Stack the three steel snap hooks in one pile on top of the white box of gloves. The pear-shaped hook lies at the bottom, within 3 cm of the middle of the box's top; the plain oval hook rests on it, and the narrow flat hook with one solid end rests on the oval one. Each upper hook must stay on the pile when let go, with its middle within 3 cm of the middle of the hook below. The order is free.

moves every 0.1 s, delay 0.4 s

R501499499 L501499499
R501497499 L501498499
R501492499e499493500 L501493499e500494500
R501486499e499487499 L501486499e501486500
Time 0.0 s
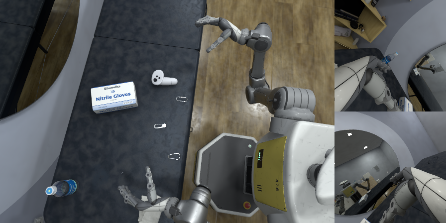C575 R532688381408524468463482591104t509490633i525612635m507613635r489613631e613758344 L466693239447519583576466556104t509510633i525388635m507387635r489387631e534753179

R501479499e500480499 L501479499e500480500
R501474499e500477503 L501475499e497477501
R501471499e499475506 L501471499e495475503
R501474499e499476503 L501474499e497476502
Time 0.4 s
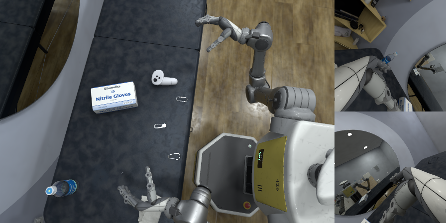C575 R532686382408524468463482591104t509490633i525612635m507613635r489613631e613757345 L466691239447519583576466556104t509510633i525388635m507387635r489387631e534752179

R500477499e499478500 L501477499e500478500
R500478498e500479499 L501478498e501479499
R501477498e500479499 L501478498e500478500
R501477499e499479500 L501478499e500479500
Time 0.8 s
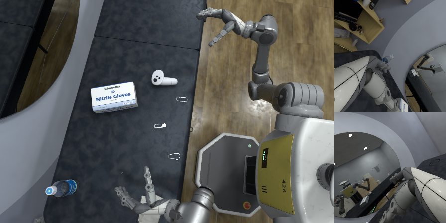C575 R532675382408524468463482591104t509490633i525612635m507613635r489613631e612748346 L466680239447519583576466556104t509510633i525388635m507387635r489387631e533743179

R501478499e499479500 L501478499e500479500
R501479499e500479499 L500478499e500479500
R501478499e500479499 L500478499e501479500
R501477499e499478500 L501478499e501478500
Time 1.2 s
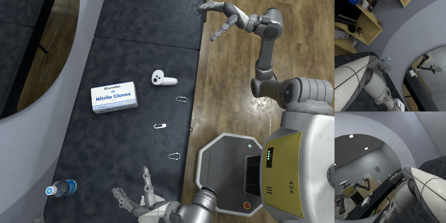C575 R532666381408524468463482591104t509490633i525612635m507613635r489613631e613738346 L466672239447519583576466556104t509510633i525388635m507387635r489387631e532734179

R501476498e499478500 L501477499e500478499
R501478498e499479498 L501479499e501479499
R501483499e500481494 L501483499e505481497
R501489499e500488493 L501489498e506488497
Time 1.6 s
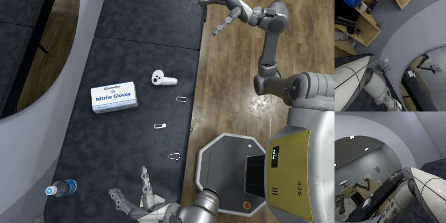C575 R532656382408524468463482591104t509490633i525612635m507613635r489613631e613727346 L466661239447519583576466556104t509510633i525388635m507387635r489387631e533722180

hold
hold
hold
hold
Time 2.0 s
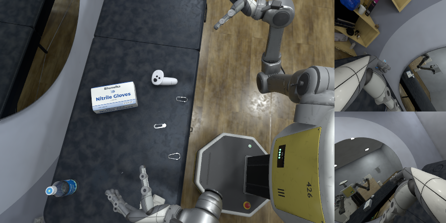C575 R532650382408524468463482591104t509490633i525612635m507613635r489613631e613721345 L466655239447519583576466556104t509510633i525388635m507387635r489387631e533716179

hold
hold
Ri498500500m499486499r500495501 L501499499
Ri495500500m498458489r499471498
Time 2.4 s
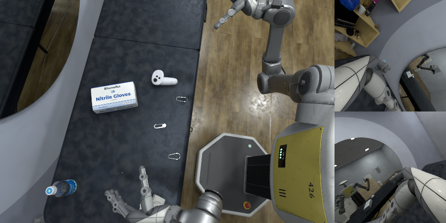C575 R532649382408524468463482591104t509490633i525612635m507613635r489613631e613719344 L466655239447519583576466556104t509510633i525388635m507387635r489387631e534715179

Ri493500500m499441463r499437474
Ri494500499m501453449r500439447
Rm502478460r506466449
Rm501495481r503493469
Rr500501489
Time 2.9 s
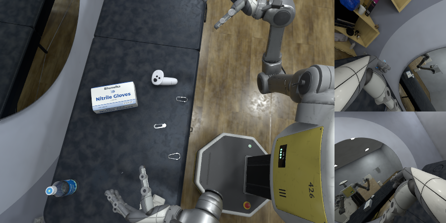C575 R532649382408524468463482591091t509490633i521612635m505581629r487592631e613719344 L466655239447519583576466556104t509510633i525388635m507387635r489387631e534715179

Rm500500498r499500494
Rt501505501i499500500r499500497
R500499500t501508501i499497500
R499499501t502510501i500494500
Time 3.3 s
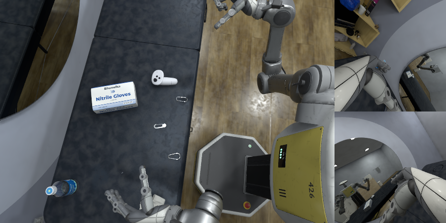C575 R532649382408524468463482591071t509490633i517608636m507547581r490543574e613719344 L466655239447519583576466556104t509510633i525388635m507387635r489387631e534715179

Rt501510500i500491500
Rt501509499i500491499
Rt502509497i500491496
Rt502509494i500491493
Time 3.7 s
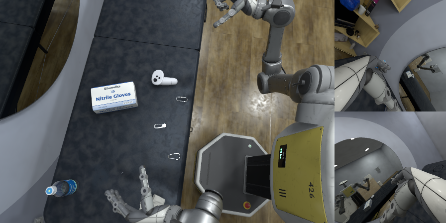C575 R531649382408524468463482591061t510498634i516603636m507547580r489543571e612719344 L466655239447519583576466556104t509510633i525388635m507387635r489387631e534715179

Rt502510491i500491491
Rt502510491i500491492
R502498497t501506498i500498500
Rt500509500i501491499m500500498r500500498
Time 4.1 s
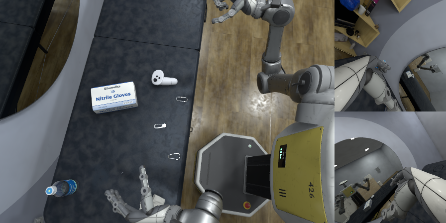C575 R531649382408524468463482591042t512511631i516590632m507547580r489543571e612719345 L466654239447519583576466556104t509510633i525388635m507387635r489387631e534715179

Rt499497501i500499498m500501500r501500500
Rt500498497i500499496m500500501r500500501
Rt500498497i500502498m500500501r500500501
Rt501502498
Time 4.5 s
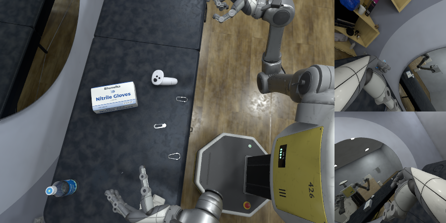C575 R532649382408524468463482591027t515521625i516582627m507547580r489543571e612719345 L466655239447519583576466556104t509510633i525388635m507387635r489387631e534715179

Rt500507501i501490498m500500498r500500498
R499497497498499502500t500499500i500499500m500499500r499500500
R496496495495499504500t500499499i500500501m500500501r500500501e499500499
R493494493492498505500t500498499i499505501m500500501r500500501e501500499
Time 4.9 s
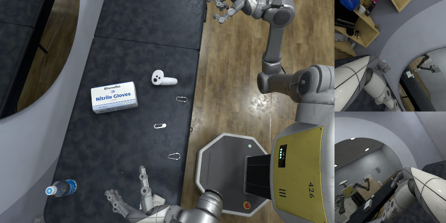C575 R532649382408524468463482591028t515519622i517581623m507547580r489543571e613719345 L466655239447519583576466556104t509510633i525388635m507387635r489387631e534715179

R491493491490497507500e501500499
R488491489486496509500e500501498
R486490487483495511500e500502497
R485489485479494512500e500502496
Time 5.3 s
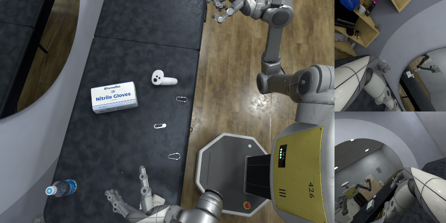C575 R530648380408518465462487592026t515521622i517579624m507547580r489543572e612719344 L466654239447519583576466556104t509510633i525388635m507387635r489387631e534715179

R484489484475492513500e500502495
R483488483472491515500e500502494
R483488482469490515500e501503494
R483490482464488515500e501503493
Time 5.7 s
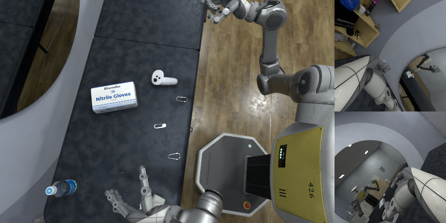C575 R524643375410495457457503590026t515521622i517580623m507547580r489543571e613720343 L466655239447519583576466556104t509510633i525388635m507387635r489387631e534715179

R484491483460486515500e501503493
R485494484457485515500e502503492
R485497484454484514500e502503491
R484501485451482514500e502503491
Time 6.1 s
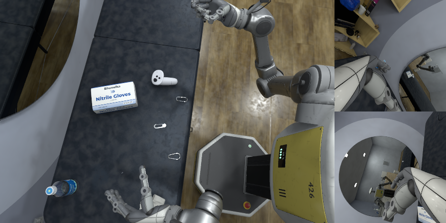C575 R517638369419462454443527578026t515521622i517580623m507547580r489543571e613721342 L466655239447519583576466556104t509510633i525388635m507387635r489387631e534715179

R484507486448480513500e503503491
R484513487445479512500e504503490
R484519486442478512500e504503490
R484525484441477511500e504503490
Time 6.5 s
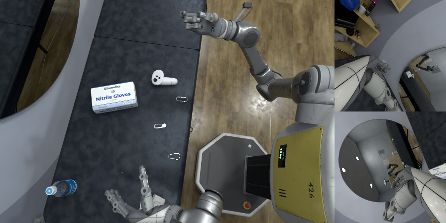C575 R510634363442420482419552529026t515521622i517580623m507547580r489543571e614722337 L466654239447519583576466556104t509510633i525388635m507387635r489387631e534715179

R483532482440477510500e504503490
R483537480439478510500e505503489
R484542476437478510500e505502489
R486547471437479509500e506502489
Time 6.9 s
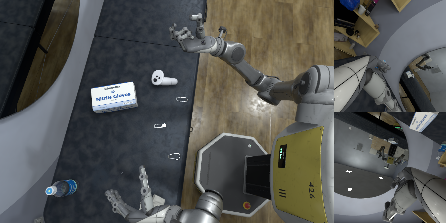C575 R505640360454416529412538470026t515521622i517580623m507547580r489543571e615723334 L466655239447519583576466556104t509510633i525388635m507387635r489387631e534715179

R488550466437481509500e506502489
R490552462438484509500e506502488
R494551459439486509500e506502488
R498550456441489508500e506502488
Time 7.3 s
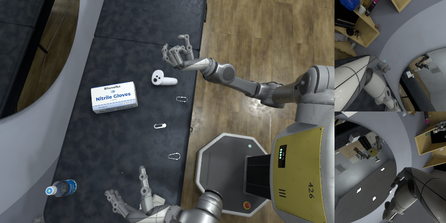C575 R497659353446458573427479435026t515521622i517580623m507547580r489543571e617725329 L466654239447519583576466556104t509510633i525388635m507387635r489387631e534715179

R502549454442492507500e506501488
R506547452444495506500e506501489
R510544452447498505500e506501489
R513541453450500505500e506501489
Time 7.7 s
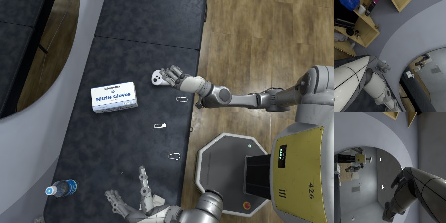C575 R493683337430518569446423466026t515521622i517580623m507547580r489543571e620725324 L466655239447519583576466556104t509510633i525388635m507387635r489387631e534715179

R516537455454503504500e506500489
R519534458457505502500e505500489
R521531461461507501500e505500490
R522527464465508501500e504501491
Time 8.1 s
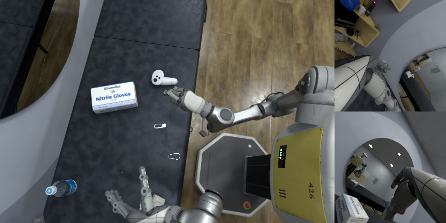C575 R496706314423557530455419538026t515521622i517580623m507547580r489543571e624726318 L466654239447519583576466556104t509510633i525388635m507387635r489387631e534715179

R523524467469508500500e504500491
R522521471473508500500e504500492
R521518475477508499500e503500493
R520514479481508499500e502500494
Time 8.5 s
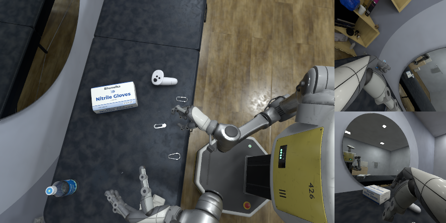C575 R503719298423563504462448576026t515521622i517580623m507547580r489543571e626725315 L466654239447519583576466556104t509510633i525388635m507387635r489387631e534715179

R518511482484508499500e502500494
R515509486487507499500e501500495
R512507489490505499500e501500497
R509504492493503499500e501500498
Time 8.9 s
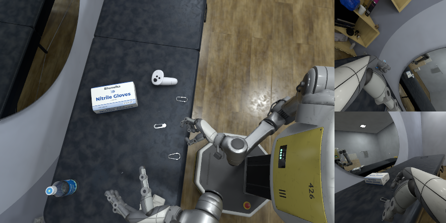C575 R514728284422561489473483595026t515521622i517580623m507547580r489543571e629725312 L466655239447519583576466556104t509510633i525388635m507387635r489387631e534715179

R506502496496502499500e500500498
hold
hold
R500499500
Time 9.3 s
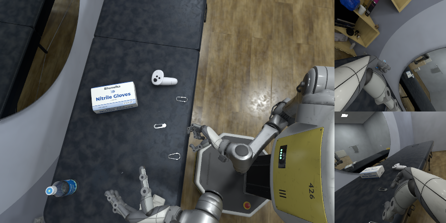C575 R519731279421560486481499598026t515521622i517580623m507547580r489543571e630725310 L466654239447519583576466556104t509510633i525388635m507387635r489387631e534715179

hold
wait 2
R501500501
hold
R501500501
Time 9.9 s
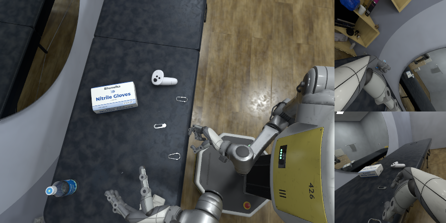C575 R519732279422561486482500598026t515521622i517580623m507547580r489543571e630725310 L466655239447519583576466556104t509510633i525388635m507387635r489387631e534715179

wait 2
R494503491500502499500
R487507481500504497500
R482514475500505495500
R481519473500505494500e474504465
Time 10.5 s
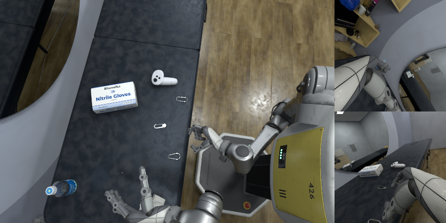C575 R519732279422561486482500598026t515521622i517580623m507547580r489543571e630725310 L466655239447519583576466556104t509510633i525388635m507387635r489387631e534715179

R482525476501506494500e470504473
R484529480501506494500e466504484
R487530487500504495500e470503496
R491528492499503497500e473502506
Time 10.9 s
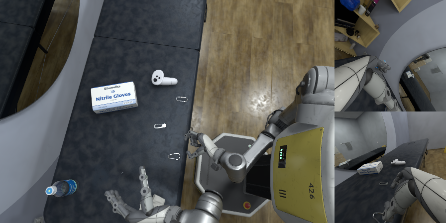C575 R514736271424564490487501599026t515521622i517580623m507547580r489543571e625727300 L465655239447519583576466556104t509510633i525388635m507387635r489387631e534715179

R495524496e483502507 L502499501
R498520499500500499500e491501504
R499514499
R500509500
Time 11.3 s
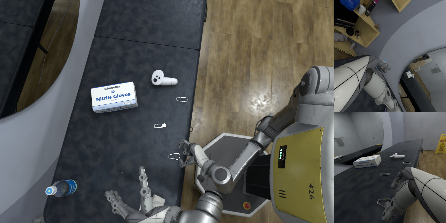C575 R507749264428570497495500600026t515521622i517580623m507547580r489543571e612728293 L465655239447519583576466556104t509510633i525388635m507387635r489387631e534715179

hold
R501505501
hold
Rt500499502
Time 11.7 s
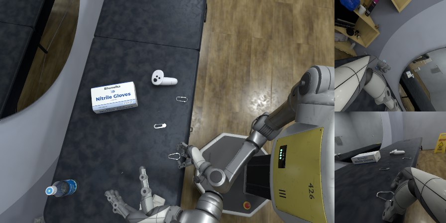C575 R506756263428570497496500600025t515522621i517580623m507547580r489543571e607729295 L466654239447519583576466556104t509510633i525388635m507387635r489387631e534715179

hold
R501502502
R501499502t500498502
hold
R501501501
hold
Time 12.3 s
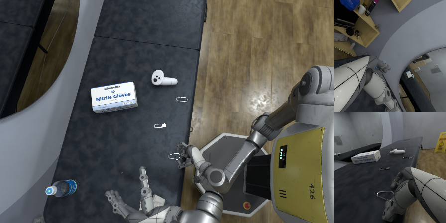C575 R506756263429570497496501600025t515522621i517581623m507547580r489543571e607729295 L466655239447519583576466556104t509510633i525388635m507387635r489387631e534715179

hold
Rt500498501
hold
Rt500501501i500498500
Rt501505500i501495500
hold
Rt501505500i501495500
Rt501505500i500495500
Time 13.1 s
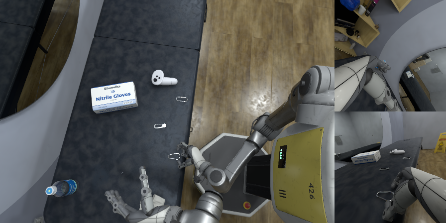C575 R506756263429570496496501600025t515522622i517580623m507547580r489543571e608729295 L466655239447519583576466556104t509510633i525388635m507387635r489387631e534715179

Rt501505500i500495500
Rt501505500i500495500
Rt501505500i501495500
Rt500501500i500495500
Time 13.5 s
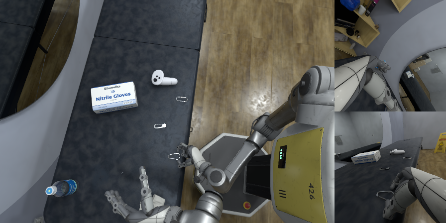C575 R506756263429570497496501600019t516525622i518574623m507547580r489543571e608729295 L466655239447519583576466556104t509510633i525388635m507387635r489387631e534715179

Rt500502499i500498499m500500499r500500499
Rt500504499i500497498m500500497r500500497
Rm500500496r500500497
Rt501505500i501496499r500500497
Rm500500497r500500497
Rm500500497r500500497
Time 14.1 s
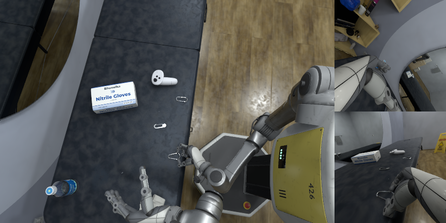C575 R506756263429570497496500600013t516528622i518569624m507547579r489543571e607729295 L466655239447519583576466556104t509510633i525388635m507387635r489387631e534715179

hold
R501496501m500500497r500501498
R500490502
R499481503m500501498
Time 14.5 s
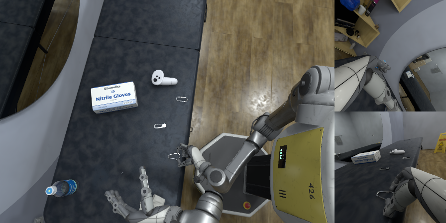C575 R506756263429570497496500600013t516529622i518569624m507547575r489544567e608729295 L466654239447519583576466556104t509510633i525388635m507387635r489387631e534715179

R497475505i500497499m500501500
R491471510500500502500m500500501e490501504
R484469516500501504500m500500502r500500501e485501509
R476472525500501508500t501503499e483501516
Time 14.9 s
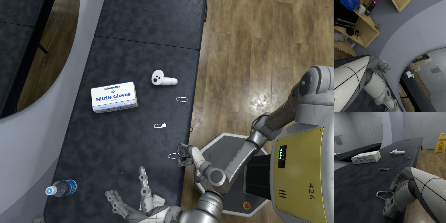C575 R506753264429570497496500600013t516529623i518569624m507547572r489544564e608729294 L466655239447519583576466556104t509510633i525388635m507387635r489387631e534715179

R470475531500500511500e482501522
R466480536500500510500e480500525
R464484537500500507500e477499524
R462488538e474497522
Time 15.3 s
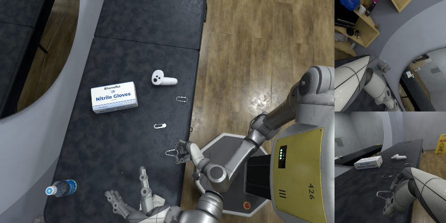C575 R501741268427568497496500600013t516529623i518570624m507547573r489544565e603729298 L466654239447519583576466556104t509510633i525388635m507387635r489387631e534715179

R462490538500501502500t501504499e472496521
R462492539i501496498e472495520
R461493539t501505498i501495498m500500499r500500499e472494520
R461495539r500501499e472492520
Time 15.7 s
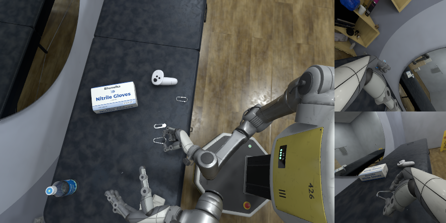C575 R485734283419559497496500600013t516529623i518570624m507548573r489545565e593728307 L466655239447519583576466556104t509510633i525388635m507387635r489387631e534715179

R461496538m500500498e472491519
R461498539500500499500r500501499e471490518
R461498539500500497500e469488518
R461499539500500493500e464485516
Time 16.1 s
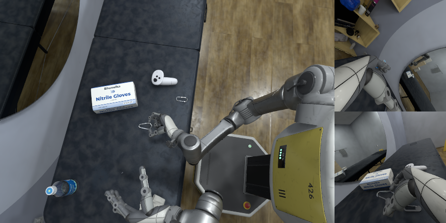C575 R471731297419558497497500600013t516529623i518570624m507548573r489545565e584727314 L466655239447519583576466556104t509510633i525388635m507387635r489387631e534715179

R461499538500501490500e461482513
R464500535500501490500e462481511
R468501531500500492500e467481510
R474502527501500495500
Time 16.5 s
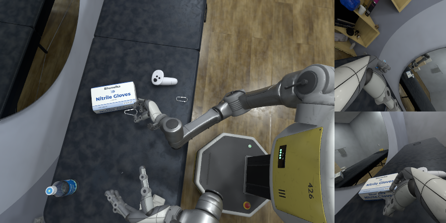C575 R451730315420560497497500600013t516529622i518570624m507548571r489546564e569721323 L466655239447519583576466556104t509510633i525388635m507387635r489387631e534715179

R478503523
R485503516
R490503511
R495501506
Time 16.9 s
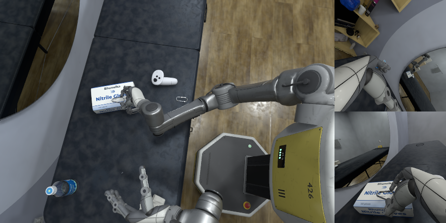C575 R437731329428570497497501600013t516529622i518570624m507548571r489546563e555714327 L466655239447519583576466556104t509510633i525388635m507387635r489387631e534715179

Rt500503500i500497499m500500501r500499500
Rr500499501
Rm500500502
Rt501504499r500500501
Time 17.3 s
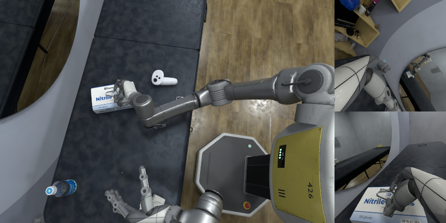C575 R431732335429570498497500600013t516529622i518570624m507548571r489546563e552711328 L466655239447519583576466556104t509510633i525388635m507387635r489387631e534715179

hold
hold
R501500499
hold
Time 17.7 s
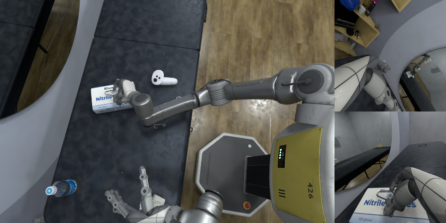C575 R430732336429570498497500600013t516529623i518570624m507548573r489545564e552711328 L466655239447519583576466556104t509510633i525388635m507387635r489387631e534715179

R501499499
hold
hold
R501505500
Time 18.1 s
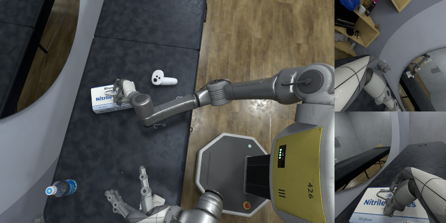C575 R430733335429570498497500600013t516529623i518570624m507548573r489545565e552711328 L466655239447519583576466556104t509510633i525388635m507387635r489387631e534715179

R501512500
R501515499
R501512499
R501509499
R501506500
hold
